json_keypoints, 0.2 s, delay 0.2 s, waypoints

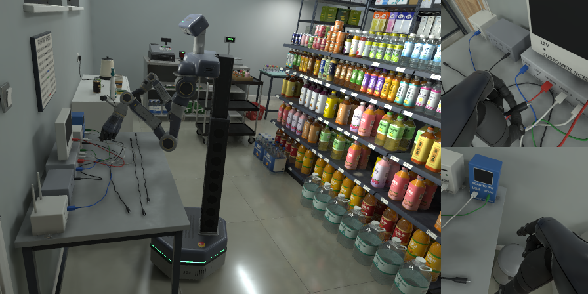R 441 -271 158, 0 34 -94, 100 1 0, 72, tips 15 -12 123, 15 106 124, 6 44 74, -10 40 66, -21 40 59. L 467 283 140, 34 -15 -93, -11 -99 11, 1, tips 18 -35 106, 19 -55 108, 7 -46 63, -10 -43 55, -22 -42 51. Base. Camera 8 1782 752, -8 -93 -37, -99 4 10
{"right": {"points": [441.0, -311.5, 270.8, 394.9, -271.2, 157.8, 487.2, -270.3, 158.1], "thumb": [15.0, -12.4, 122.9], "index": [15.4, 105.6, 123.7], "middle": [6.3, 44.1, 73.8], "ring": [-9.7, 40.0, 66.1], "little": [-21.4, 39.5, 59.2]}, "left": {"points": [426.4, 301.0, 251.7, 465.8, 273.2, 141.3, 468.1, 293.6, 138.9], "thumb": [18.4, -34.6, 106.1], "index": [18.6, -54.9, 108.3], "middle": [6.7, -45.5, 62.5], "ring": [-10.0, -43.2, 55.5], "little": [-22.4, -42.1, 50.9]}, "base": [0.0, 0.0, 0.000]}

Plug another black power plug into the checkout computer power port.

{"right": {"points": [440.4, -311.7, 270.8, 394.8, -270.9, 157.8, 486.8, -270.8, 158.2], "thumb": [14.9, -12.1, 123.7], "index": [15.2, 105.3, 124.2], "middle": [6.3, 44.1, 73.9], "ring": [-9.8, 40.8, 66.0], "little": [-21.2, 39.4, 58.6]}, "left": {"points": [427.5, 350.5, 192.3, 471.3, 333.6, 81.4, 467.8, 353.1, 78.8], "thumb": [18.7, -47.1, 99.7], "index": [21.1, -42.9, 100.8], "middle": [6.7, -45.6, 62.7], "ring": [-10.1, -43.3, 55.3], "little": [-22.1, -42.0, 51.1]}, "base": [-0.2, 0.0, 0.000]}
